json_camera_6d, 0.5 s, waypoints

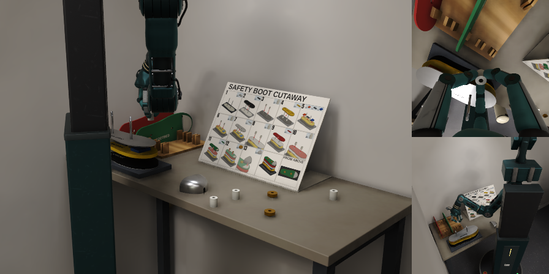R -196 -85 1933, 2 96 26, 76 16 -64, 15, tips 0 -14 152, 13 8 152, -16 9 152. Base. Camera 662, 0 -96 -27
{"arm": {"position": [-0.196, -0.085, 1.933], "rotation": [0.654, -0.211, 0.726, 0.756, 0.156, -0.636], "gripper": 0.015, "thumb": [0.000, -0.014, 0.152], "index": [0.013, 0.008, 0.152], "middle": [-0.016, 0.009, 0.152]}, "base": [0.000, 0.000, 0.000]}

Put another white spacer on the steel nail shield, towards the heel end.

{"arm": {"position": [-0.326, -0.149, 1.880], "rotation": [0.594, -0.218, 0.774, 0.804, 0.160, -0.572], "gripper": 0.001, "thumb": [0.000, -0.005, 0.148], "index": [0.000, 0.000, 0.145], "middle": [-0.002, 0.001, 0.145]}, "base": [0.000, 0.000, 0.000]}
